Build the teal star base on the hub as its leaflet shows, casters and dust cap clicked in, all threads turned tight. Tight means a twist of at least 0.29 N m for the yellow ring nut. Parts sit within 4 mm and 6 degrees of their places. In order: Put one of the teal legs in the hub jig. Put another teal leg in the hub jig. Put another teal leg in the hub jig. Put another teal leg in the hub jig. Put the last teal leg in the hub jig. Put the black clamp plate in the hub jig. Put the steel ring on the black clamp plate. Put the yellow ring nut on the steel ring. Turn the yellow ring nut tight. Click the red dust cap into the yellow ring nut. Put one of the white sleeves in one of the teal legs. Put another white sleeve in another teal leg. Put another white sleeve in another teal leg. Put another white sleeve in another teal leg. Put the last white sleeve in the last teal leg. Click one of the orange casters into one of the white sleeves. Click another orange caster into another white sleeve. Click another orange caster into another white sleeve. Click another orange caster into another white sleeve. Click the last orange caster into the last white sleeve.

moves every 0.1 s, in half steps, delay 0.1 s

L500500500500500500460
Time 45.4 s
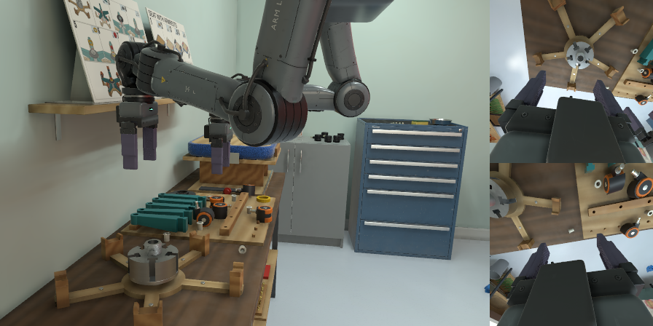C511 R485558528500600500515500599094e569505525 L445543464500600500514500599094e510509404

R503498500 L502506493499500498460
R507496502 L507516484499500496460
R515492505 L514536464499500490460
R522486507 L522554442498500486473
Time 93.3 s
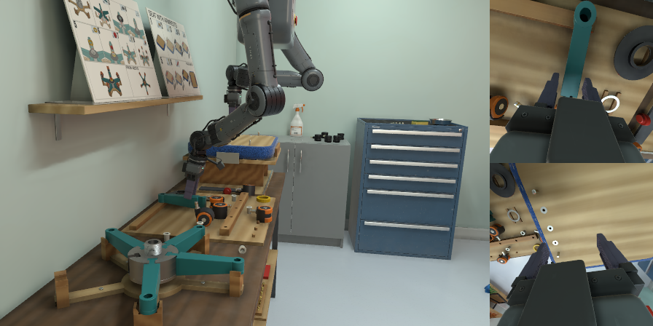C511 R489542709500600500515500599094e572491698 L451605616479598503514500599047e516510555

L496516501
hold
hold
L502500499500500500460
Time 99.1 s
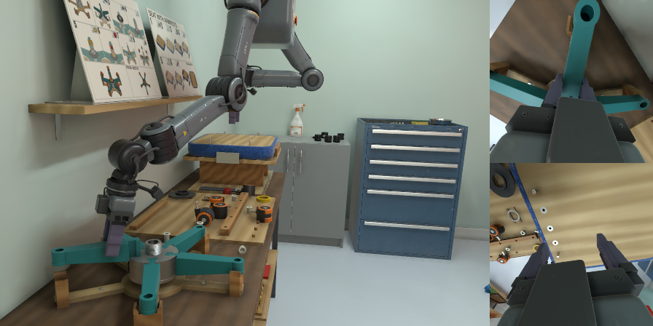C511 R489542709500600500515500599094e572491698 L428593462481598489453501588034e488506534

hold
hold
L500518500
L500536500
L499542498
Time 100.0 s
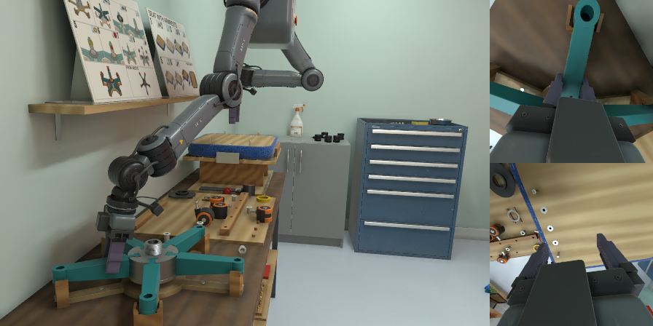C511 R489542709500600500515500599094e572491698 L427603462482598489452501588034e484504530

hold
hold
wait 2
L503484500
L507466505500502500525
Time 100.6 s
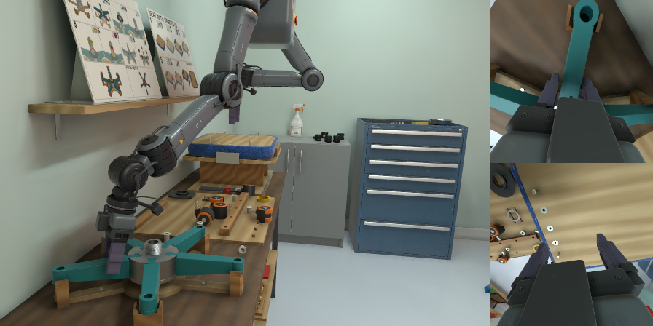C511 R489542709500600500515500599094e572491698 L427603462482598489452501588047e485504530

L509452513
L508442525500504500500
L500446555500514500500
L493460587502524499500
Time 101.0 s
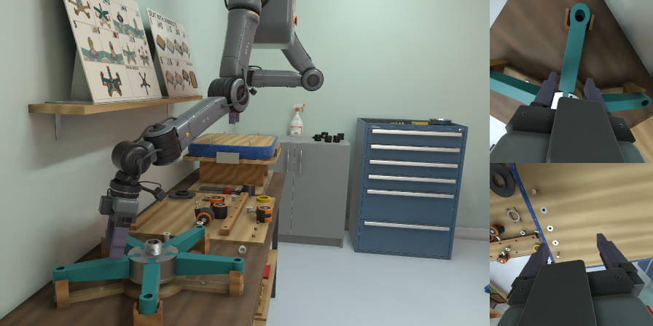C511 R489542709500600500515500599094e572491698 L429593465481598489454501589062e490507537

L490476611502530499500
L489484620502534499500
L490492624502536499500
L490496624502538499500
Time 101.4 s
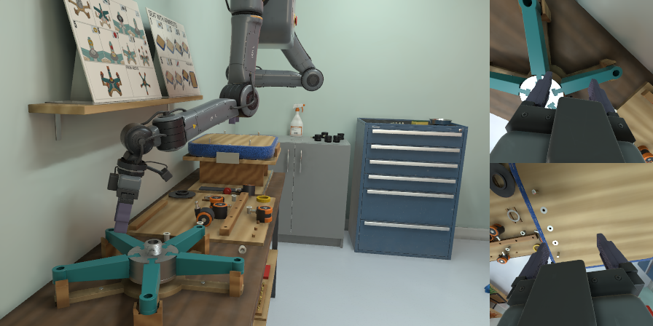C511 R489542709500600500515500599094e572491698 L427586487480598494474501597072e498511553

L492500626500536500500
L493502624500536500500
L498504623502536499500
L498504623502536499500
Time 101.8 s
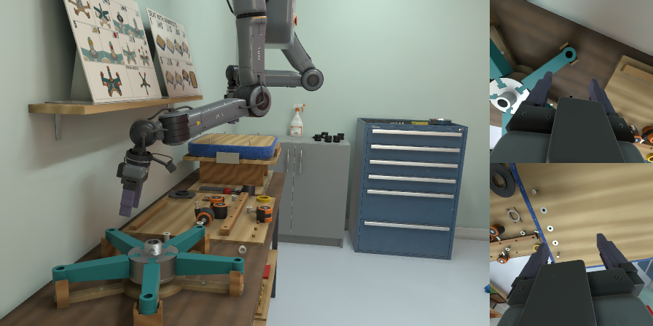C511 R489542709500600500515500599094e572491698 L424585515480598499502501600072e507511563

L500506623502536499500
L503508624502538499500
L503508624500538500500
L506508624500536500500
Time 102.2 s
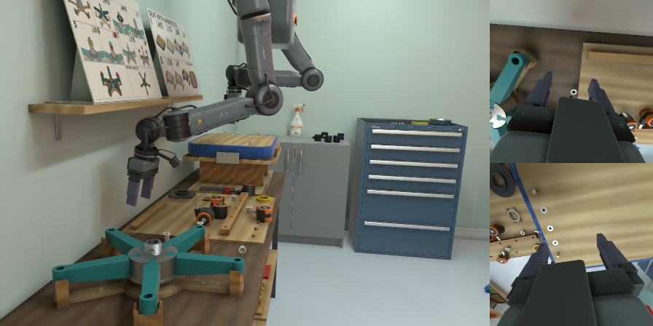C511 R489542709500600500515500599094e572491698 L424586542482598505530501595072e516510565

L508510623502536499500
L509512621502536499500
L510512623500536500500
L512512621500536500500
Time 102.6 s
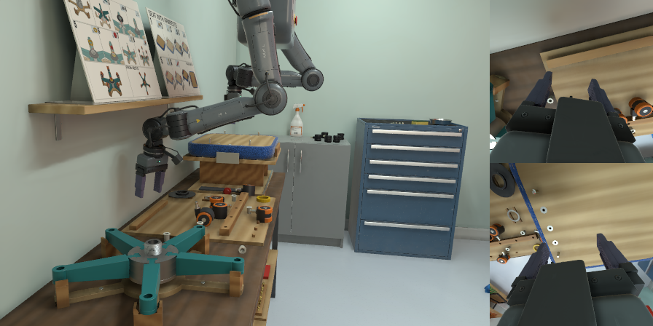C511 R489542709500600500515500599094e572491698 L425589570484598510555501583072e520509560

L515512622502538499500
L516512620502538499500
L519514621500536500500
L519516621500536500500
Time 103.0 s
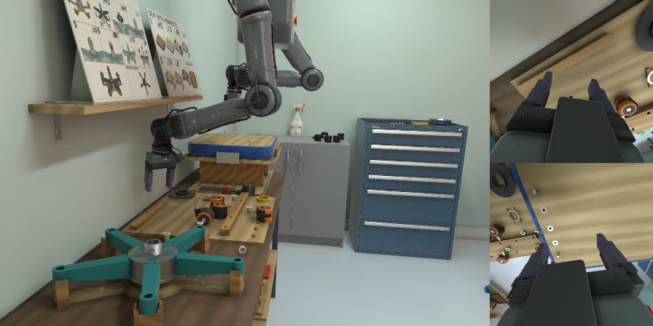C511 R489542709500600500515500599094e572491698 L428591597488598513577500564072e514510557

L522518618499536498500
L523518620499536498500
L526520620502536499500
L527522614502536499500e456498559
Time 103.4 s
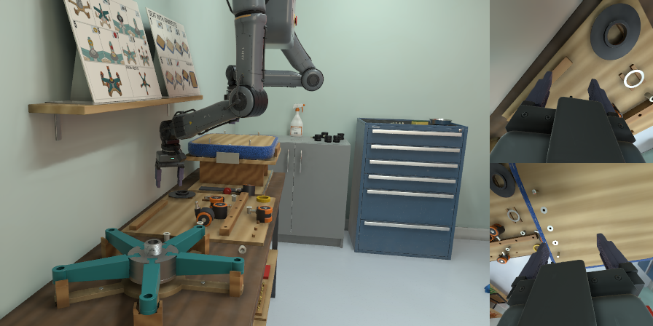C511 R489542709500600500515500599094e572491698 L432595624493599515591501541072e502511561

L529526607500532500500e455494565
L527530596500528500500e457488563
L518528564500520500500
L510522536500510500500
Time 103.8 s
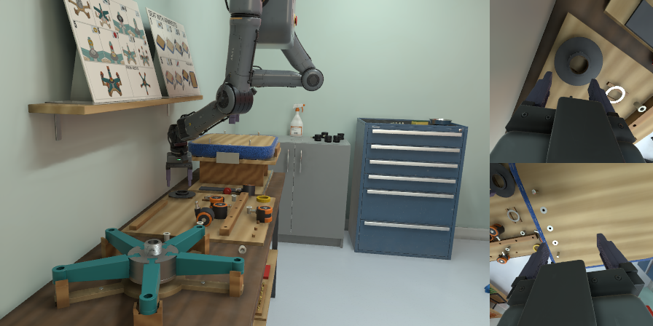C511 R489542709500600500515500599094e572491698 L437601648497599516599500517072e491510575

L505512515500504500500
hold
L500500500
hold
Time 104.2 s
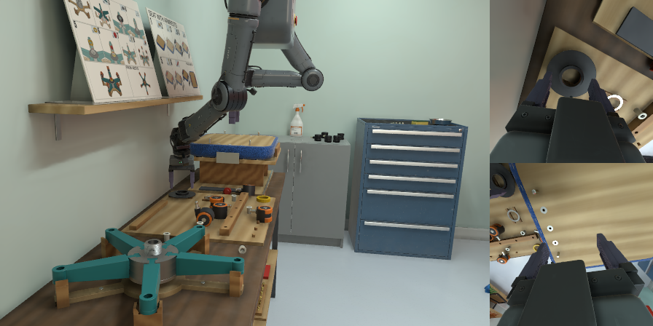C511 R489542709500600500515500599094e572491698 L439604653498599516599500512072e488509579

L500502500
L500512503502500499500
L500522506
L500528506
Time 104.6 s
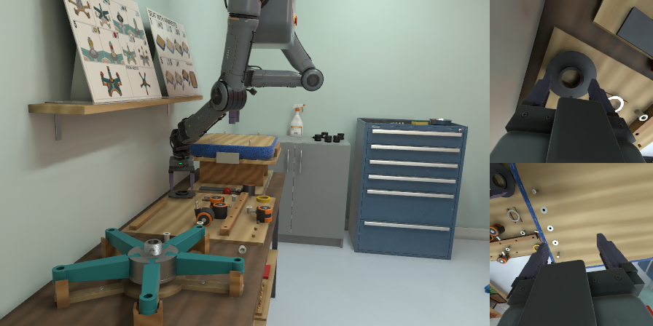C511 R489542709500600500515500599094e572491698 L439606653498599517599500512072e488508580

L498526504e477494510
L500516503503500500500e481496503
hold
L502500499500500500500
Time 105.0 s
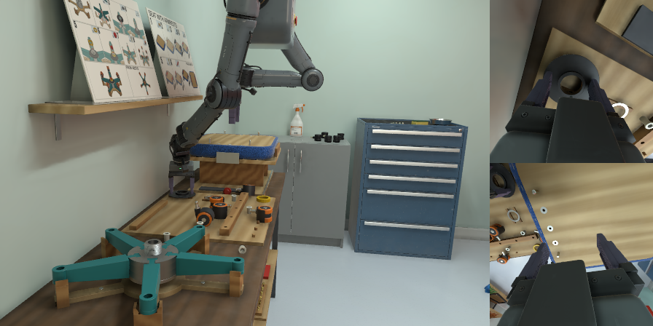C511 R489542709500600500515500599094e572491698 L438611654498598518599500512072e483507583

L503500500500500500460
L502500499500500500460
L500500500500500500460
hold
